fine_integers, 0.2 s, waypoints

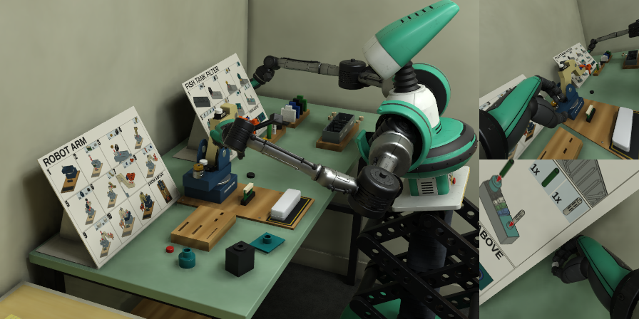R 757 -379 25, 1 0 -100, 93 36 1, 7, tips 15 36 124, 24 58 125, 6 56 125, -10 41 57, -21 40 52. L 449 412 231, 8 -52 -85, -70 58 -42, 27, tips 14 -26 125, 24 -68 125, 7 -68 126, -10 -40 66, -22 -39 59. Base. Camera -161 1858 910, 35 -84 -41, -92 -39 2
75669,-37901,2458,17741,25823,73,659,1549,3575,12439,2382,5821,12518,616,5647,12537,-973,4107,5731,-2135,4047,5209,44917,41185,23054,11251,-26708,8038,2737,1438,-2555,12465,2382,-6766,12524,651,-6818,12550,-978,-3990,6567,-2160,-3948,5909,0,0,0

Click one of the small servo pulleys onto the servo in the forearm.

72915,-39676,5410,17809,25683,11,0,1613,4648,12123,2248,5265,12400,588,5101,12309,-979,4135,5664,-2102,4062,5189,44856,41155,23102,11252,-26718,8034,2784,1447,-2562,12466,2381,-6769,12522,650,-6857,12540,-980,-4069,6541,-2175,-3963,5862,-3,-2,1
